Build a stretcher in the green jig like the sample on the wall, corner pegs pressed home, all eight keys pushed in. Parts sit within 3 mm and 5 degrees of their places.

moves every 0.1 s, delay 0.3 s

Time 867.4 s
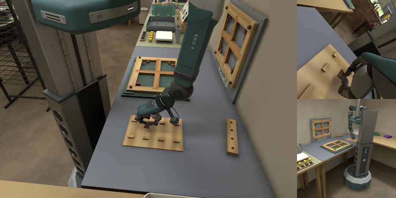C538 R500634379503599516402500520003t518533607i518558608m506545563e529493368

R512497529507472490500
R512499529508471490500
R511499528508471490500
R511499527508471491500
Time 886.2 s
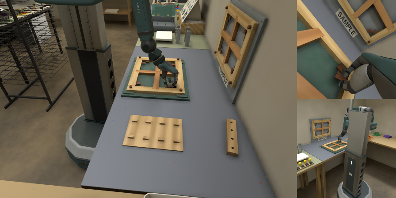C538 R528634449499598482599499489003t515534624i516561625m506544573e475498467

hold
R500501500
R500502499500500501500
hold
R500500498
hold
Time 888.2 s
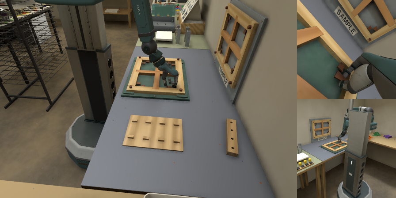C538 R528635448497599485599501484003t515534624i516560625m506544573e474498467

R500500500501501500500
R499500500502502500500
R499500499502503500500
R500500499502503500500
hold
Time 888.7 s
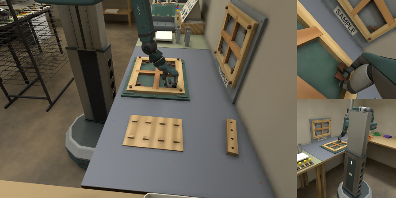C538 R528635448497599486599501483003t515534624i516560625m506544573e474498467

hold
hold
hold
R499500499
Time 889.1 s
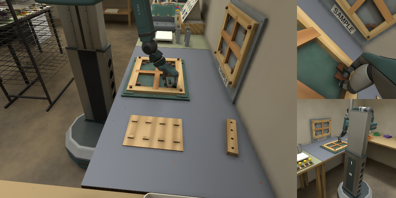C538 R528635448497599489598501480003t515534624i516560625m506544573e474498466

R499500498
hold
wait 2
R500500499
hold
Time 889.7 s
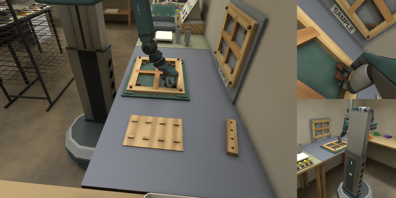C538 R528635448497599488598501480003t515534624i516560625m506544573e474498466

R500500498
hold
R500500499500500500500
hold
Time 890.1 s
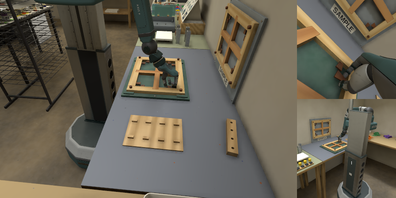C538 R528635447497599488598501480003t515534624i516560625m506544573e474498466

hold
Ri500501500
Rt500497500i500503500m500500501
Rt500494500i499505500
Rt500494500i499506500m500500502
hold
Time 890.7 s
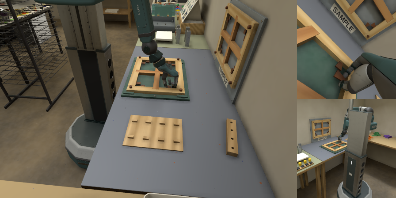C538 R528635447496599488598501480003t515534624i516560625m506544573e474498466

hold
R499495500i500502501
R499485500
R501482500498495503500
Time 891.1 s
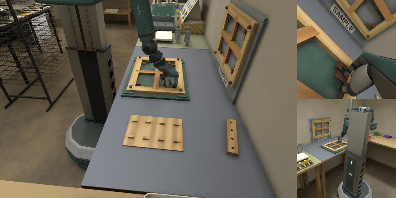C538 R528635447496599488598501480011t515528624i515565625m507544575e474498466

R502487502494487508500
R503493504491480513500
R502496505490476515500i500499500
R502497505490474515500
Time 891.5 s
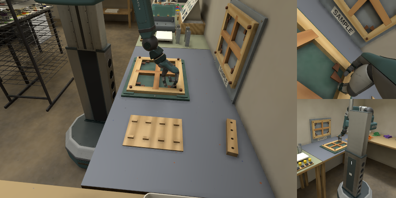C538 R528629447492598484599506488013t515528624i515567626m507544575e474492466

R502498505491473515500
R501498505492472515500
R501498505493472515500
R501498505494472514500
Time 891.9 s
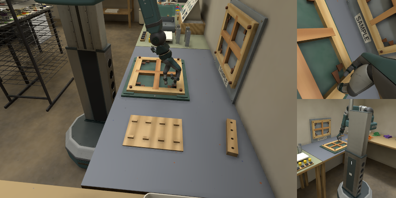C538 R529628449481592466593528523012t515528624i515566626m507544575e475492469

R500498505495471514500
R499498505496471513500
R499498504497471513500
R500497504498470513500
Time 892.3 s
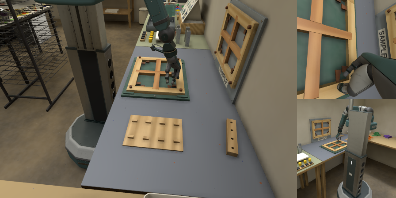C538 R529626450480584449568549555012t515528624i515566626m507544575e476494472

R499497503499471513500
R498498502500475511500
R499498502501480508500
R499499501501487505500
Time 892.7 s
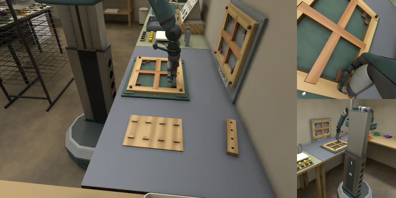C538 R529625451489580441528560575012t515528624i515566626m507544575e477497474

hold
R500500500
R500499500500500500500
hold
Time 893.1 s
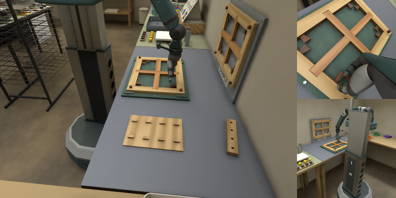C538 R529625452495580440507560580012t515528624i515566626m507544575e477499475

R500500500
R501503500t500489500i500511499
R501509501
R501513502i500509500
R500513501
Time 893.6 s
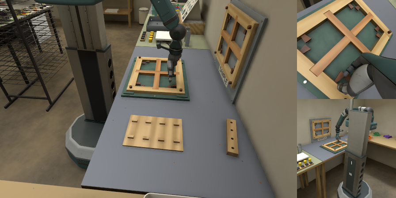C538 R529625452495580440507560580013t515527624i515566626m507544575e477499475

R499509499
R499505497
R500501497
R500500497
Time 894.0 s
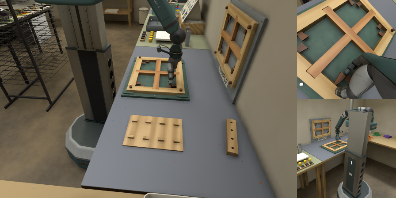C538 R529630452494580440507560580028t515517624i515577626m507544575e476505475

R499500497
R499500497
R499499497
R499499496
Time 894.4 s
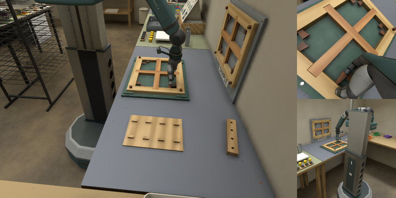C538 R529631451495580440507560580028t515517624i515577626m507544575e476506474

R499500496
R499500496i500498499
hold
Ri500496499
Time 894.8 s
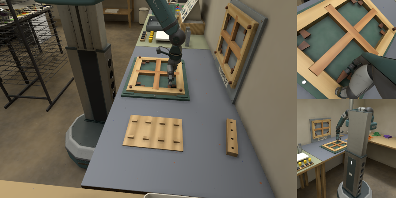C538 R529630450495580440507560580029t515517624i515579626m507544575e476506474

Ri500495500
Ri500494500
R500500498
R500500497i501494500
R500500496i501493500
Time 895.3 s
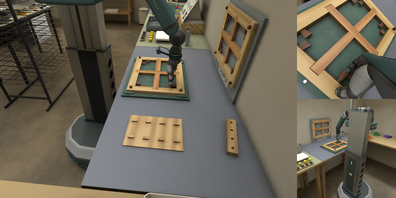C538 R529630449494580440507560580030t515516624i514579625m507544575e476506473

R499501495
R499501494i501492500
R499501493i501491500
R499501493i502490500
Ri502488499
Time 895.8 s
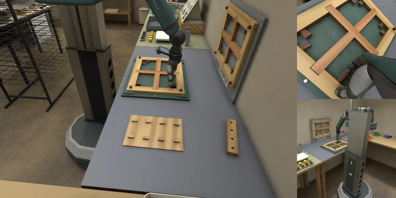C538 R529630449495580440507560580030t515516624i514580625m507544575e476506473

R499502494i502487499
Ri502486499
Ri502486499
Ri502485499
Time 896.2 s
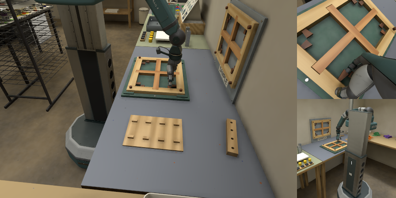C538 R529630448494580440507560580031t515516624i515581626m507544575e476506473

R500501495
R500500493i502484499
R500500492
R500500492i501483498
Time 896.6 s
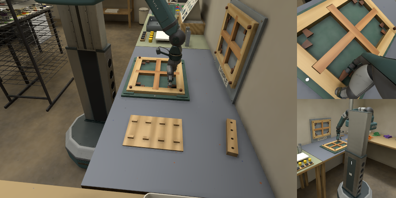C538 R529630448494580440507560580030t515516624i515580625m507544575e476506472

R500500492i501483498
R500499492500501499500i501483497
Ri502483497
R500500494
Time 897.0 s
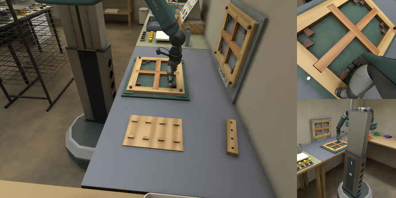C538 R528630447494580440507560580030t515516624i515579626m507544575e475506472

Ri502482497
hold
Ri502481497
R500499499500499500500
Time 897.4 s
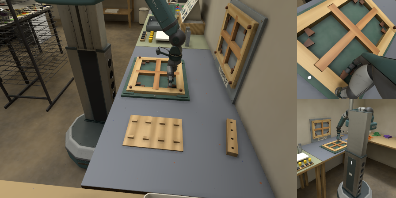C538 R528630446494580440507560579030t515516624i515579625m507544575e475506471

R501496507500497500500
R501489512500497499500
R500481512500498499500i501489498
R500481509500498500500i499509502
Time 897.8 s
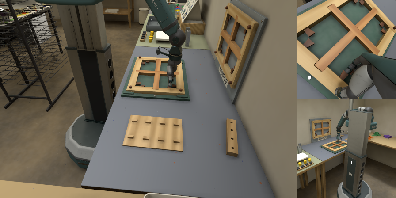C538 R528629447495580440506560580027t515516624i515574625m507544575e476504472

R500489504i498515503
R500497501i498514502
hold
Ri500503500
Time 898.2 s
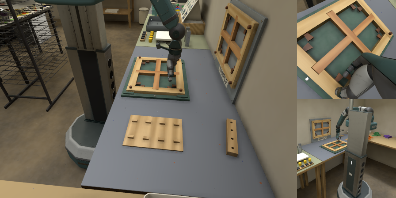C538 R529623451497580440504560580023t515517624i516566624m507544575e477497474

R496494501t500490500i500511500
R489482503t500478500i500522500
R483472505t500473499i500525499
R479467506i500520498
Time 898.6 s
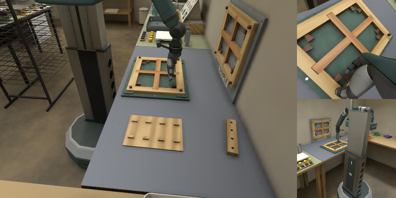C538 R529622451497580440504560580029t515516624i515576625m507544575e477495474

R476467507t500490498
R473469508
R473475509500499501500
R476481508
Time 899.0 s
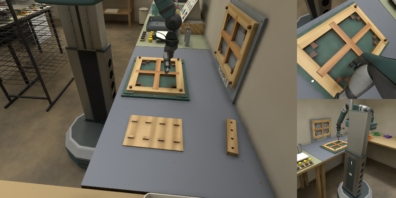C538 R523612453498580440504560580067t515491624i515602625m507544575e476482475

R483488505
R492495502
hold
hold
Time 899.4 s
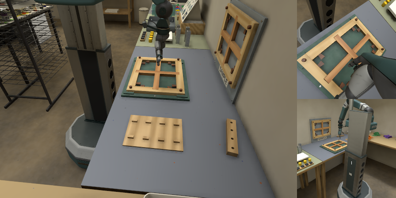C538 R512601457498580440503560580072t515488623i515606623m507544575e472466477

hold
hold
hold
hold
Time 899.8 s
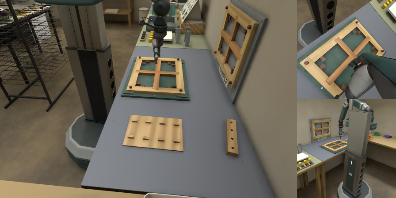C538 R510600458498580440503560580072t515488623i515606623m507544575e471464477

hold
hold
hold
hold
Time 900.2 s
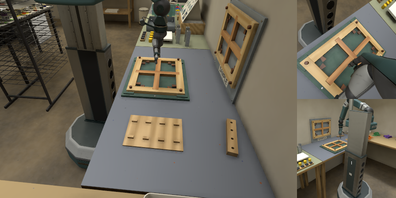C538 R510600458498580440503560580072t515488623i515606623m507544575e471464477

hold
hold
hold
hold
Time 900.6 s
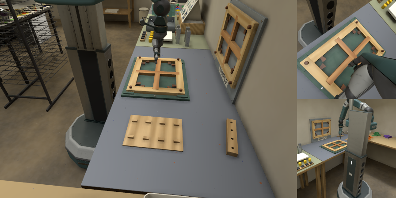C538 R510600458498580440503560580072t515488623i515606623m507544575e471464477

done
